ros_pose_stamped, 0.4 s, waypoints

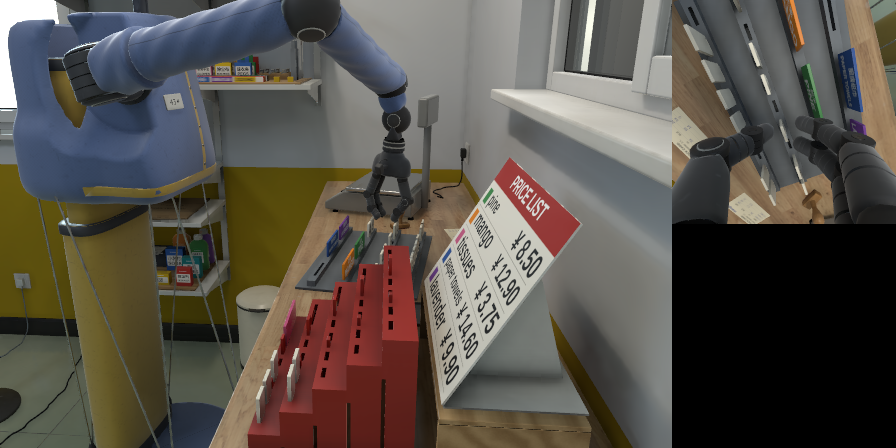R 720 74 142, -8 2 -100, -93 37 8, 26, tips 0 -25 177, 15 24 178, -15 23 178. Base. Camera 950 -1421 586, -23 92 -30, 97 24 -1
pose: {position: {x: 0.7196, y: 0.0744, z: 0.1417}, orientation: {x: 0.560, y: -0.827, z: -0.030, w: 0.025}}
gripper: {position: 0.0257}
thumb: {thumb_x: 0.0000, thumb_y: -0.0248, thumb_z: 0.1768}
index: {index_x: 0.0152, index_y: 0.0235, index_z: 0.1780}
middle: {middle_x: -0.0152, middle_y: 0.0232, middle_z: 0.1777}
base: {forward: 0.0000, left: 0.0000, turn_left: 0.000}

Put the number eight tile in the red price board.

pose: {position: {x: 0.7260, y: 0.2317, z: 0.1145}, orientation: {x: 0.714, y: -0.699, z: -0.025, w: 0.027}}
gripper: {position: 0.0258}
thumb: {thumb_x: 0.0000, thumb_y: -0.0248, thumb_z: 0.1769}
index: {index_x: 0.0152, index_y: 0.0236, index_z: 0.1779}
middle: {middle_x: -0.0152, middle_y: 0.0229, middle_z: 0.1777}
base: {forward: -0.0001, left: -0.0001, turn_left: 0.000}
